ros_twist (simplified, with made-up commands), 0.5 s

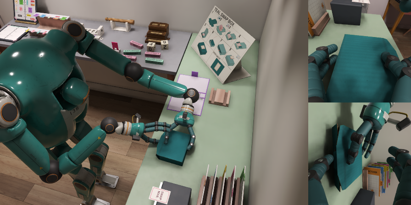R 512 15 78, 87 30 -38, 39 2 92, 107, tips 0 -61 146, 12 63 147, -12 63 147. L 584 10 46, -5 -91 -41, -100 4 4, 85, tips 0 52 146, 12 -50 147, -12 -51 147. Base. Camera 719 -611 989, -24 64 -73, 95 30 -5

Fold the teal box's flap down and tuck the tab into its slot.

right_twist: {linear: {x: 0.003, y: 0.009, z: 0.021}, angular: {x: -0.14, y: 0.48, z: 0.05}}
right_gripper: {position: 0.109}
right_thumb: {thumb_x: 0.000, thumb_y: -0.005, thumb_z: -0.001}
right_index: {index_x: 0.000, index_y: 0.000, index_z: 0.000}
right_middle: {middle_x: 0.000, middle_y: 0.000, middle_z: 0.000}
left_twist: {linear: {x: 0.000, y: 0.000, z: 0.000}, angular: {x: 0.00, y: 0.00, z: 0.00}}
left_gripper: {position: 0.084}
left_thumb: {thumb_x: 0.000, thumb_y: 0.000, thumb_z: -0.002}
left_index: {index_x: 0.000, index_y: 0.000, index_z: 0.000}
left_middle: {middle_x: 0.000, middle_y: 0.000, middle_z: 0.000}
cmd_vel: {linear: {x: 0.000, y: 0.000}, angular: {z: 0.000}}
